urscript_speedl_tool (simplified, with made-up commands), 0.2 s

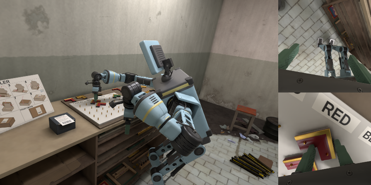R -316 574 1316, -1 100 1, -7 -1 100, 43. L -10 444 747, -1 97 26, -1 -26 97, 110. Base. Camera 1486, 4 34 94, 99 -11 0

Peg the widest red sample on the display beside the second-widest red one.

right: speedl(in_tool([-0.001, 0.111, -0.108, 0.02, -0.02, -0.13]), a=5)
right: rq_move(156)
left: speedl(in_tool([0.000, 0.000, 0.000, 0.00, 0.00, 0.00]), a=5)
left: rq_move(0)
set_base([0.000, 0.000, 0.00])
